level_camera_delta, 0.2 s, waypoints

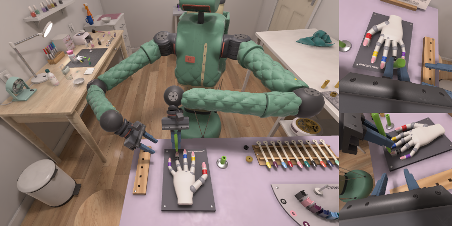R -113 603 403, 69 71 -12, -16 0 -99, 45. L -12 586 389, -1 78 -63, -100 0 2, 12. Base. Camera 675, -5 71 71, 100 7 0

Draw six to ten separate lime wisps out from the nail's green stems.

R500500500 L498499499500500500488 B500500500
